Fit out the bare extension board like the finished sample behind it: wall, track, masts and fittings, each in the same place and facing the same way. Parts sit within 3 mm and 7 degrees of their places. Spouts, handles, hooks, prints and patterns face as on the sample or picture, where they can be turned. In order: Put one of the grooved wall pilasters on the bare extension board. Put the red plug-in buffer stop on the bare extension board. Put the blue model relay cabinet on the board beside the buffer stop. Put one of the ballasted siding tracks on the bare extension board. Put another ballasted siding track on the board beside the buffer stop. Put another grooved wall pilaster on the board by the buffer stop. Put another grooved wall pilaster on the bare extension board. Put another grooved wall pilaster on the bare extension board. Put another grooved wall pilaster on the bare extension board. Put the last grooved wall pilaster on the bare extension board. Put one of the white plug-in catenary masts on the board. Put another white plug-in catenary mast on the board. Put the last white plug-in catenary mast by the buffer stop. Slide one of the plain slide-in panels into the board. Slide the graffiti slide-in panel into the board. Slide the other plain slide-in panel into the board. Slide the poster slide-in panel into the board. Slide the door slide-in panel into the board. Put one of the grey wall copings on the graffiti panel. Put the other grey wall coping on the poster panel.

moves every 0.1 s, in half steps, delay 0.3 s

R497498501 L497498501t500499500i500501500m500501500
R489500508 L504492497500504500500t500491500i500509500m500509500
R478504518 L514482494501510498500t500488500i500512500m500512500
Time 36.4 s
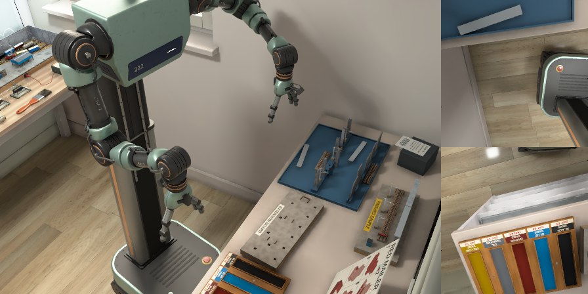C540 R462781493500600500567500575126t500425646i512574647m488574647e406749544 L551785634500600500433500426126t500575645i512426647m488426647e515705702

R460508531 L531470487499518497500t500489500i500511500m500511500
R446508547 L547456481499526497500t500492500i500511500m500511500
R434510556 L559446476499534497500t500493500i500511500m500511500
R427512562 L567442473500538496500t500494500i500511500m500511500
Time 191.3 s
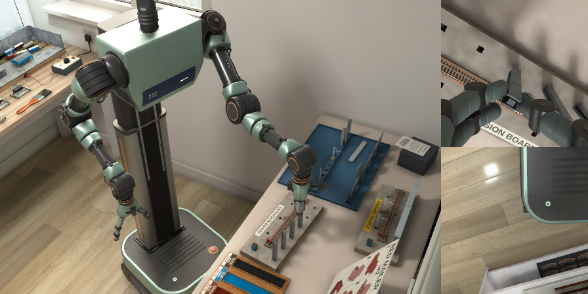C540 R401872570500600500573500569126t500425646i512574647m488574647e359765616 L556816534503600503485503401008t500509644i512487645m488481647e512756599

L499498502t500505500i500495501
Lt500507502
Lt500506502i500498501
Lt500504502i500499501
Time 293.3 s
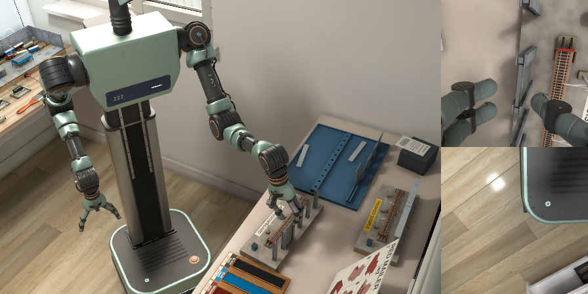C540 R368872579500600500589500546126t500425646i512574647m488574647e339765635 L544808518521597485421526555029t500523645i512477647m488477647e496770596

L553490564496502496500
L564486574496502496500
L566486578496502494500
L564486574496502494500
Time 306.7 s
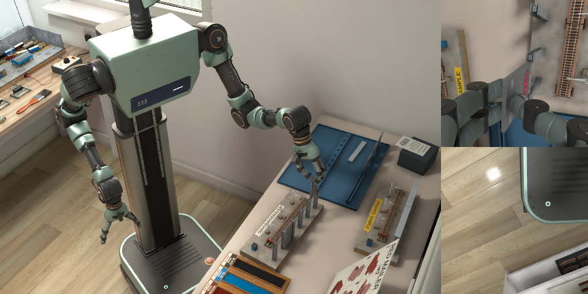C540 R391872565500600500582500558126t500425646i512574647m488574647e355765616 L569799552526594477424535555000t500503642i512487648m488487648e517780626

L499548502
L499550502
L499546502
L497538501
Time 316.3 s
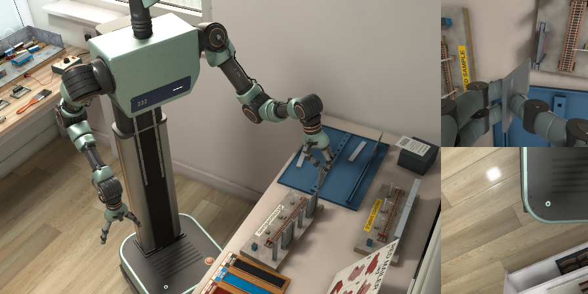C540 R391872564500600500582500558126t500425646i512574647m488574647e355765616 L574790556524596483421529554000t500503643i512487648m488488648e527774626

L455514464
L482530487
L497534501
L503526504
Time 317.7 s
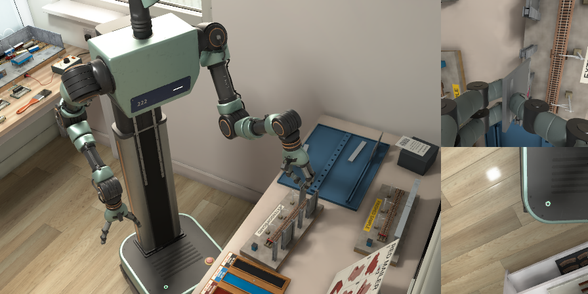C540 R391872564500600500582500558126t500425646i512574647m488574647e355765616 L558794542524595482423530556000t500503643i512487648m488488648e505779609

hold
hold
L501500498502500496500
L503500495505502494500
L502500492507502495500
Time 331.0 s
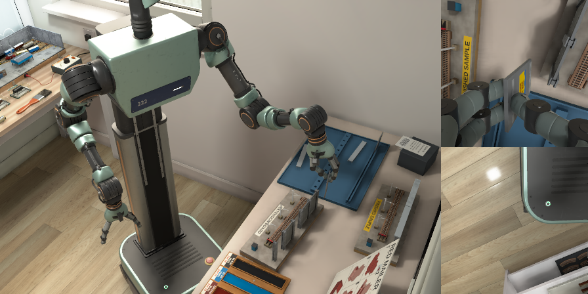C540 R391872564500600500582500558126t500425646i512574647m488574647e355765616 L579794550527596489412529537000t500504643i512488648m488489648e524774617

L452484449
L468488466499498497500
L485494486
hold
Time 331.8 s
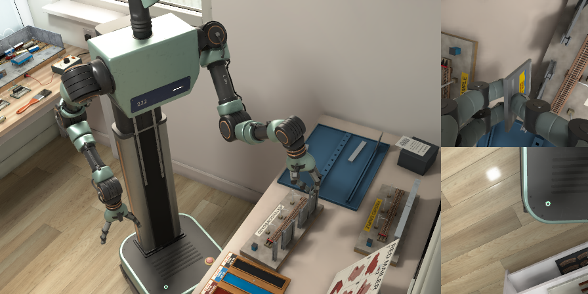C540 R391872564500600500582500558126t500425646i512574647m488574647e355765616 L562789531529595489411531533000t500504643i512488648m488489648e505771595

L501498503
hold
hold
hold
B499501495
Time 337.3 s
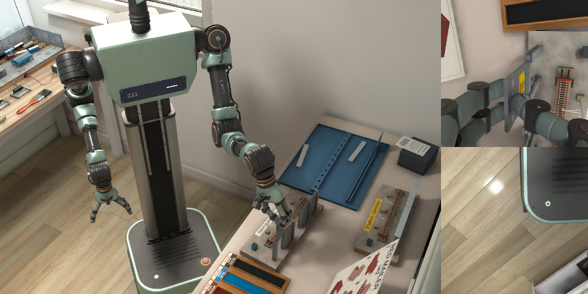C540 R378872587500600500594500533126t500425646i512574647m488574647e357765647 L536799506526595480427532560000t500504643i512488648m488489648e497773588

L499550502
L499546502
L499538502
L500528504
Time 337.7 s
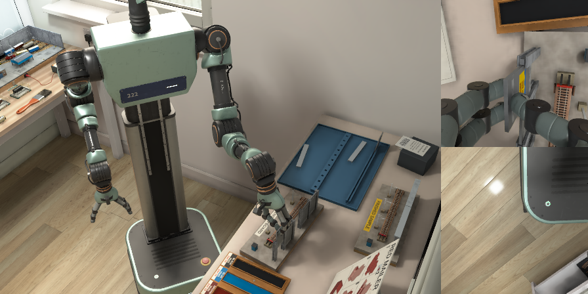C540 R378872588500600500594500533126t500425646i512574647m488574647e357765647 L536808507525595480426532560000t500504643i512488648m488489648e497775591

L501518503
L499508502
hold
hold
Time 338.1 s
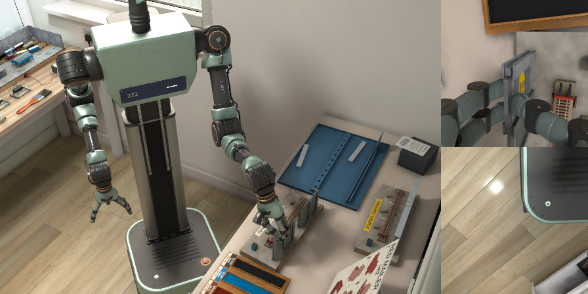C540 R378872587500600500594500533126t500425646i512574647m488574647e357765647 L536817507525595480426532560000t500504643i512488648m488489648e497776593

hold
Lt500497499i500502499m500501499
Lt500499500i500501500m500500499
L499490502t500501500i500499500m500499500
L499482502t500502500i500498500m500499500
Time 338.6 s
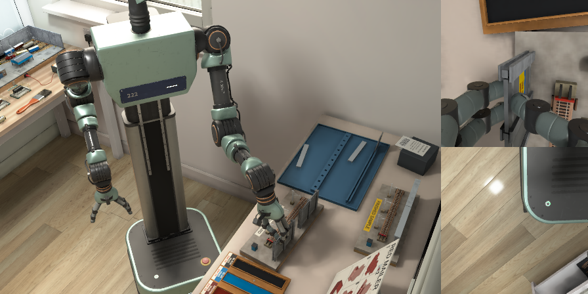C540 R378872587500600500594500533126t500425646i512574647m488574647e357765647 L536818507525595480426532560000t500504643i512488648m488489648e497776593

L499470502t500504500i500497500m500497500
L499462502t500505500i500496500m500496500
L499462502t500514501i500490499m500489499
L499472502t500514502
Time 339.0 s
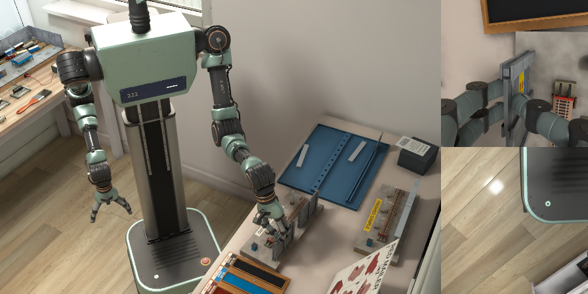C540 R378872587500600500594500533126t500425646i512574647m488574647e357765647 L536816507525595480426532560002t500506643i512486649m488487648e497776593

L501484503t500512502i500494499m500493499
Li500498499m500498499
hold
hold
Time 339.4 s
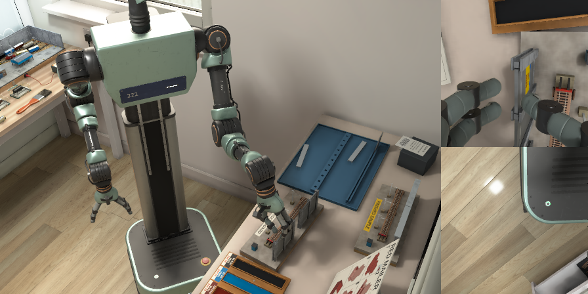C540 R378872587500600500594500533126t500425646i512574647m488574647e357765647 L536810507525595479426532560021t500517644i512479648m488479647e497775592

L507486508t500497500i500504500m500504500
L518474518501500503500t500497499i500503499m500502499
L539476539504500506500t500497500i500503500m500502500
L560486559507500508500t500498500i500502500m500501500
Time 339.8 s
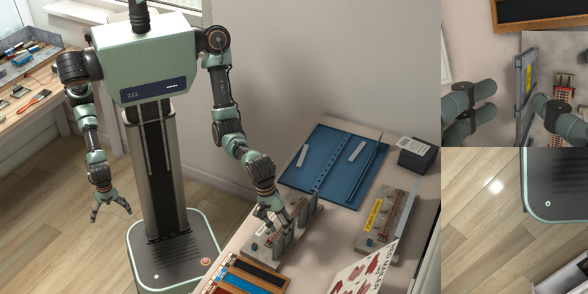C540 R378872587500600500594500533126t500425646i512574647m488574647e357765647 L536808507525595480426532560028t500523645i512477647m488478646e498775592

L574494572508500511500t500495499i500504499m500503500
L580498578508500511500t500499500i500501500m500500501
L579504579508500511500t500501500m500501500
L579504579510500512500
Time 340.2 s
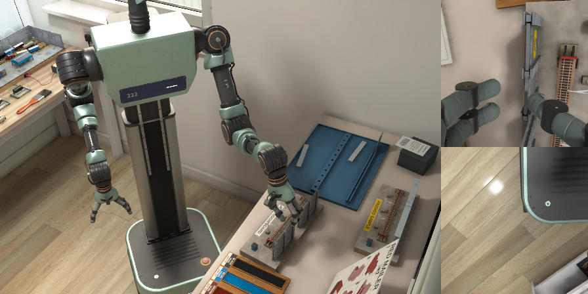C540 R378872587500600500594500533126t500425646i512574647m488574647e357765647 L546805516521596483425527561022t500520645i512480647m488480646e506776595

L577504579510500512500t500502501
L578502577508500511500
L580502578508500511500
L578504577508500511500
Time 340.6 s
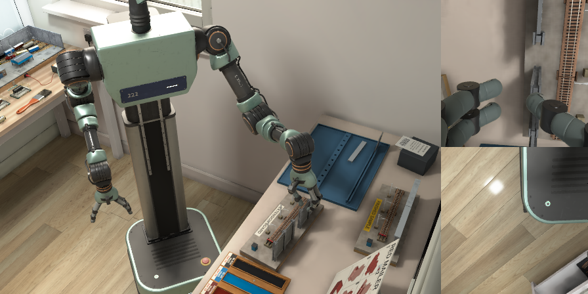C540 R378872588500600500594500533126t500425646i512574647m488574647e357765647 L563806533512599489423516562021t500519645i512481646m488481646e526773608

L577504579508500511500
L577504579511500510500
L578502577511500510500
L576502576508500511500
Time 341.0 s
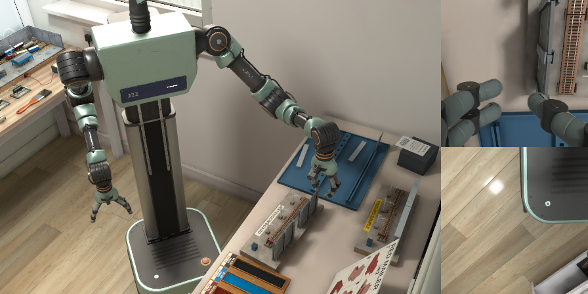C540 R378872588500600500594500533126t500425646i512574647m488574647e357765647 L580807549504600495422506563022t500520646i512481646m488481646e542766621

L576502576508500511500
L576502576509500509500
L572502571509500509500
L565502566507500508500
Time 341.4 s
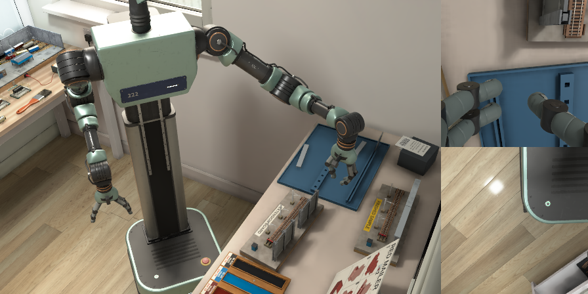C540 R378872588500600500594500533126t500425646i512574647m488574647e357765647 L599809568495600503422494563022t500520646i512481646m488481646e553754629

L548502551506500505500
L532500534505500503500
L514500516
hold
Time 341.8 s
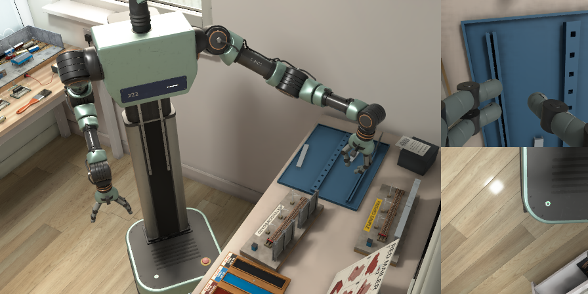C540 R378872588500600500594500533126t500425646i512574647m488574647e357765647 L612810581489599508423486562022t500520646i512481646m488481646e557749628

hold
hold
hold
hold
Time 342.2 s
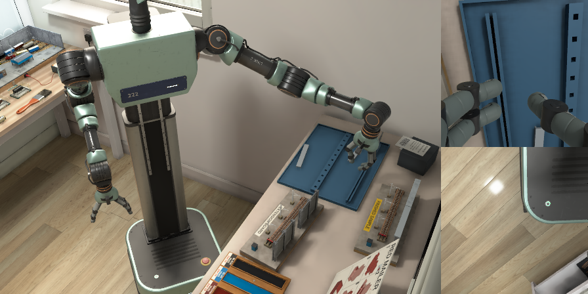C540 R378872588500600500594500533126t500425646i512574647m488574647e357765647 L615810584488599510423484562022t500520646i512481646m488481646e558747625

L496496498
hold
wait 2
B499503502
B496514507
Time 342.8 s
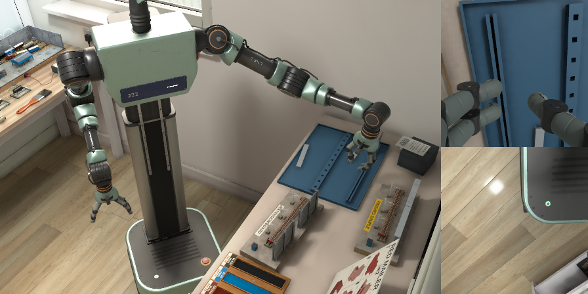C540 R378872588500600500594500533126t500425646i512574647m488574647e357765647 L615810584488599510423484562022t500520646i512481646m488481646e558747625

B492528513
B488541519
B485552524
B484556527
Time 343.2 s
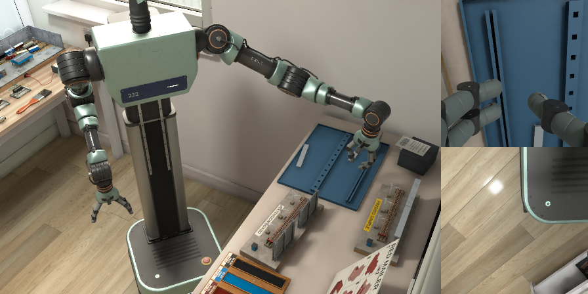C540 R381873588500600501594500535126t500425646i512574647m488574647e361765649 L617809587488599510422485561022t500520646i512481646m488481646e562747631

B483557527
B485550524
B488540519
B492528514
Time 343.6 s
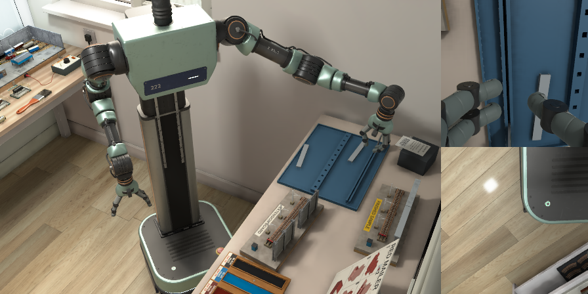C540 R400872598500600500591500540126t500425646i512574647m488574647e375765656 L637810612487599509419485556022t500520646i512481646m488481646e577747649

B496514507
hold
hold
hold
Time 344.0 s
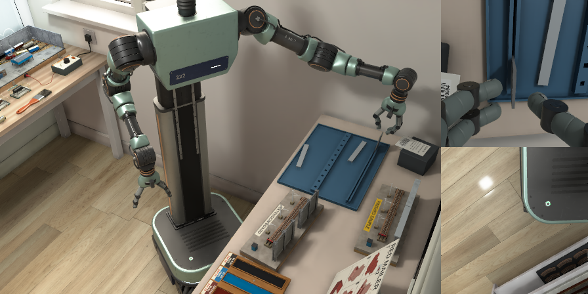C540 R418872608499600500589501546126t500425646i512574647m488574647e389765663 L653810636486599508416484551022t500520646i512481646m488481646e591747669

hold
hold
hold
hold
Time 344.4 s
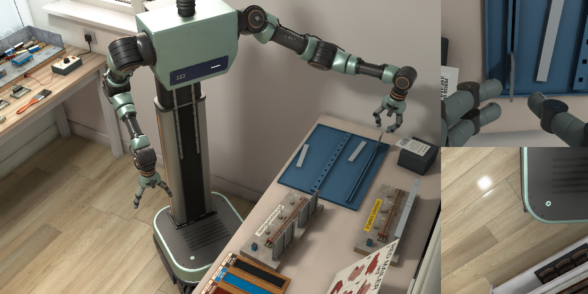C540 R418872607500600500589500546126t500425646i512574647m488574647e389765664 L653809636487599508415485551022t500520646i512481646m488481646e591747670

hold
hold
L496504500
L496512500
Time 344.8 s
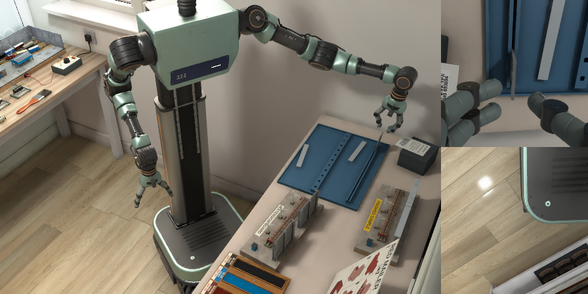C540 R418872608500600500589500546126t500425646i512574647m488574647e390765664 L654810637487599508415484551022t500520646i512481646m488481646e591747670

L496516500
L496512500
L494506499
hold
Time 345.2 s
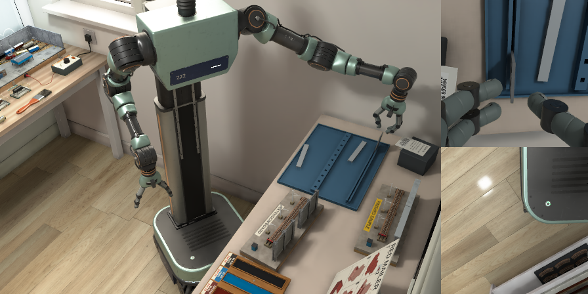C540 R418872608500600500589500546126t500425646i512574647m488574647e390765664 L653811637487599508415485551022t500520646i512481646m488481646e591747670

L497498501
hold
L497500501
L497508501
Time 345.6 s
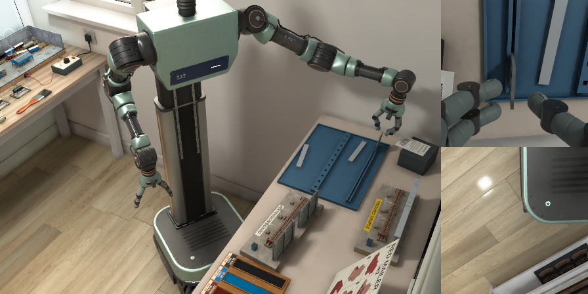C540 R418872608500600500589500546126t500425646i512574647m488574647e390765664 L653814637487599508415484551022t500520646i512481646m488481646e591748669

L495520502
L495528502
L496530503502500501500
L497524501
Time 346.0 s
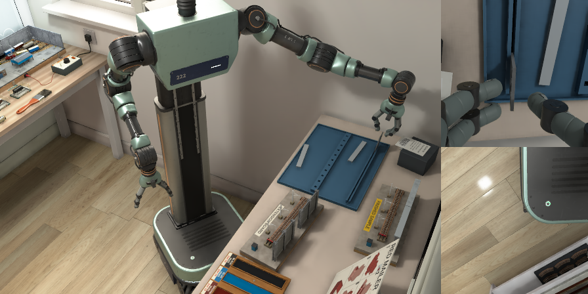C540 R418872608500600500589500546126t500425646i512574647m488574647e390765664 L653815637487599508415484551022t500520646i512481646m488481646e590748669

L495520502
hold
L497500501
hold
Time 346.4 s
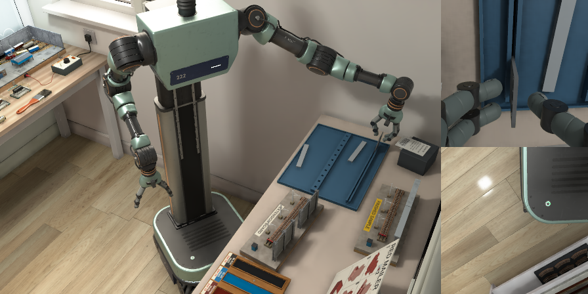C540 R418872608500600500589500546126t500425646i512574647m488574647e390765664 L652822637486599509415484551022t500520646i512481646m488481646e589750666

hold
Lt500493499i500507498m500507498
hold
Lt500493499i500507498m500507498
Lt500493498i500506498m500506498
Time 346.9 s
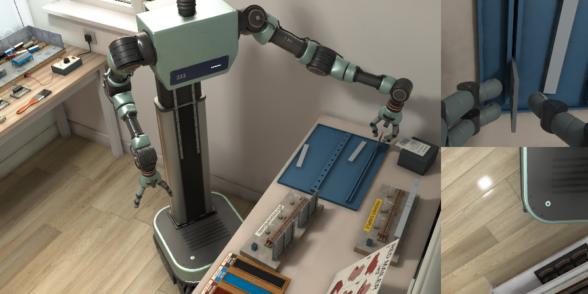C540 R418872608500600500589500546126t500425646i512574647m488574647e390765664 L652823637486599509415484551020t500519646i512482646m488482646e589750666

Lt500493498i500506498m500505498
Lt500493498i500506498m500505498
Lt500494498i500505498m500505499
Lt500494499i500506498
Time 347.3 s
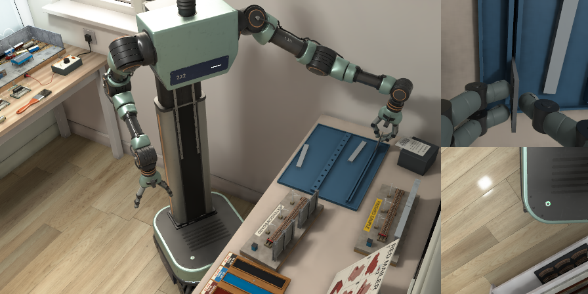C540 R418872608500600500589500546126t500425646i512574647m488574647e390765664 L652823637486599509415484551003t500510644i512490644m488490643e589750666

hold
hold
L497498501
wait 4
L496500503
hold
hold
hold
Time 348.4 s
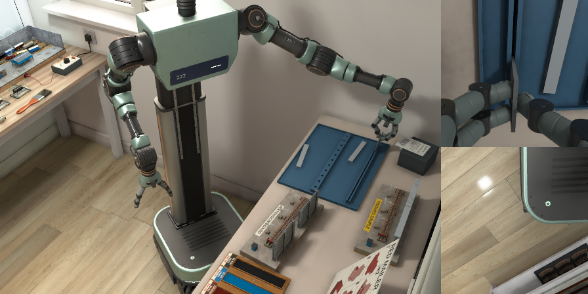C540 R418872608500600500589500546126t500425646i512574647m488574647e390765664 L652823637486599509415484551000t500508645i512492644m488491644e589750666

L500486500
L501472498
L501456498
L497442501
L496424500
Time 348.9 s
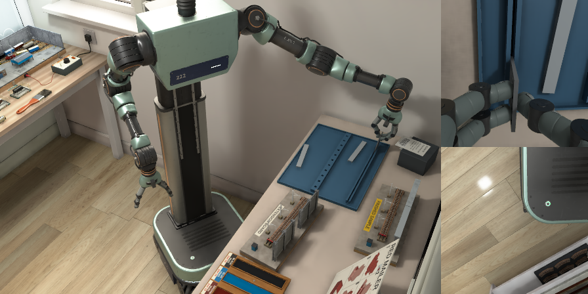C540 R418872608500600500589500546126t500425646i512574647m488574647e390765664 L652822637486599509415484551000t500508645i512492644m488491644e589750666

L495410497
L480412481
L461420461498500499500
L444446443
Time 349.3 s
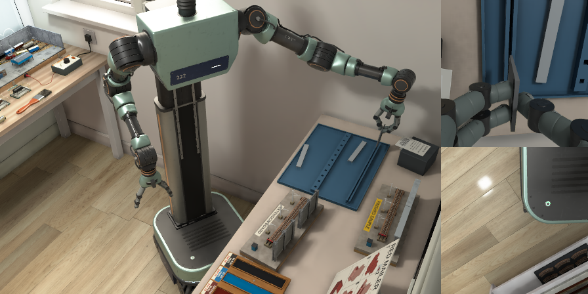C540 R418872608500600500589500546126t500425646i512574647m488574647e390765664 L652810637486599509415484551000t500509645i512492644m488491644e591747671

L431468432498502499500
L426484425498502499500
L423492421497502496500
L424494424495502493500
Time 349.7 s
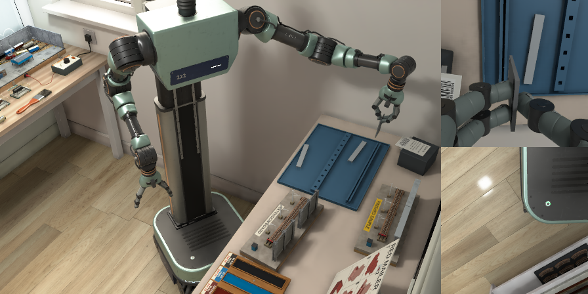C540 R418872608500600500589500546126t500425646i512574647m488574647e390765664 L643794628488599508415485551000t500509645i512492644m488491644e591747675

L423496426491502487500
L422496423487502485500
L424494424486502484500
L423494426485502486500
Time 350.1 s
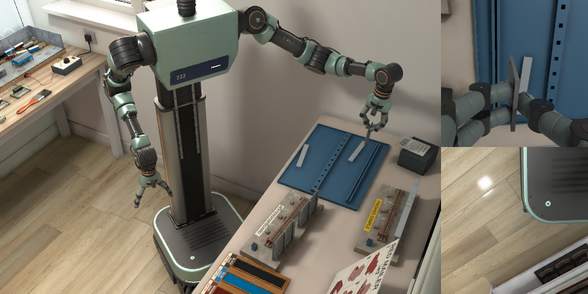C540 R418872608500600500589500546126t500425646i512574647m488574647e390765664 L627792611492600505416491553000t500509645i512492644m488491644e586755670

L423494426484502488500
L422494423479502488500
L424496424479502488500
L422496423484502492500
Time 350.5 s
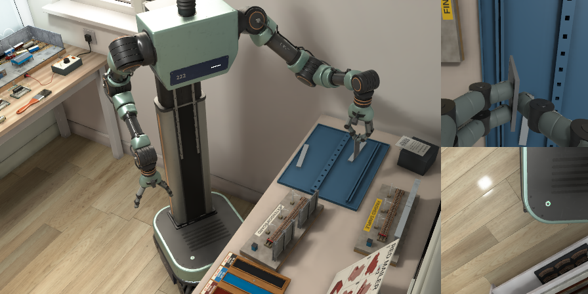C540 R418872608500600500589500546126t500425646i512574647m488574647e390765664 L614792597503600497416504554000t500509645i512492644m488491644e579763665

L424494424489504499500
L426494425485504499500
L426496425482502496500
L427496426493502501500
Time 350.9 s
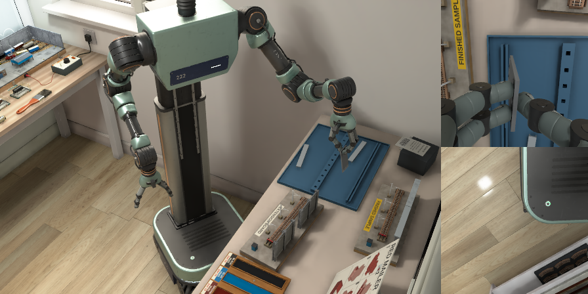C540 R418872608500600500589500546126t500425646i512574647m488574647e390765664 L598791580511598483418518554000t500509645i512492644m488491644e565773653

L426494425504504509500
L426494423506504510500
L425496422503502508500
L426496423507502508500
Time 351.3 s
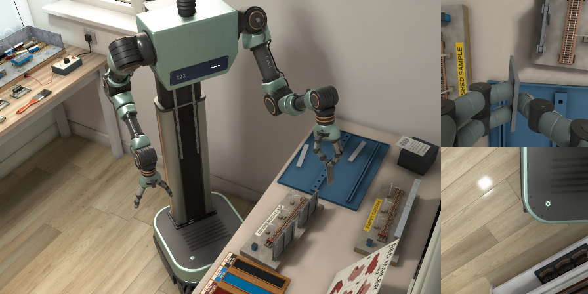C540 R418872608500600500589500546126t500425646i512574647m488574647e390765664 L582791563511596475419523554000t500509645i512492644m488491644e546777638

L428494424516502508500
L432492426522502509500
L437494433525502508500
L453502450523502507500
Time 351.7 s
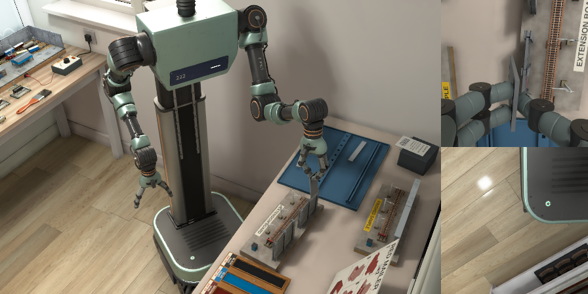C540 R418872608500600500589500546126t500425646i512574647m488574647e390765664 L564790544503598481419513557000t500509645i512492644m488491644e531767616

L470510470520500505500
L486516488512500504500
L494518499
L498512504
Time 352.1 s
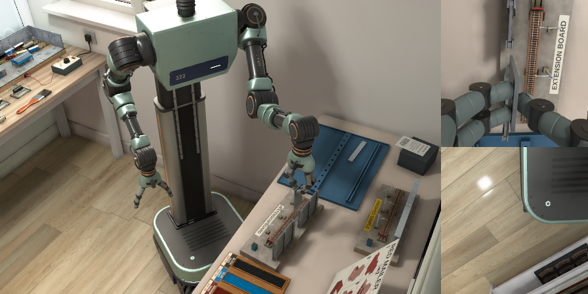C540 R418872608500600500589500546126t500425646i512574647m488574647e390765664 L552790531497600500419498559000t500509645i512492644m488491644e530753603

hold
hold
L502498501
hold
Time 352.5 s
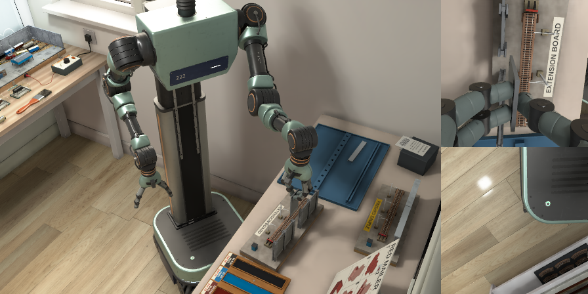C540 R418872608500600500589500546126t500425646i512574647m488574647e390765664 L551793530496600503419495559000t500509645i512492644m488491644e530752603

L502498501503498499500
L504500497505498498500
L504500491508498497500
L506500487509498496500
